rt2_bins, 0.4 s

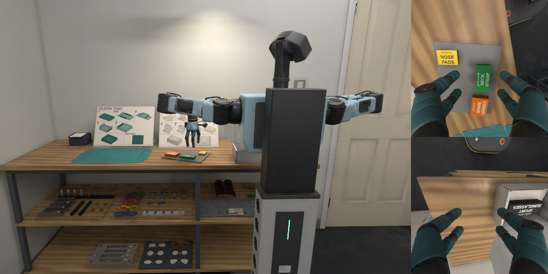R 431 -219 151, 17 18 -97, -3 98 17, 60, tips 18 -38 131, 19 38 131, -19 38 131, -19 -38 131. L 487 362 105, 2 -1 -100, -94 33 -2, 67, tips 18 42 131, 19 -41 131, -19 -41 131, -19 41 131. Base. Camera -988 344 514, 97 -4 -25, -4 -100 1

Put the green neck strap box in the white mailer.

0 128 128 128 128 128 128 117 128 128 128 128 128 128 128 128 128 128 128 128 128 141 118 129 130 125 101 128 128 128 128 128 128 128 128 128 128 128 128 128 128 128
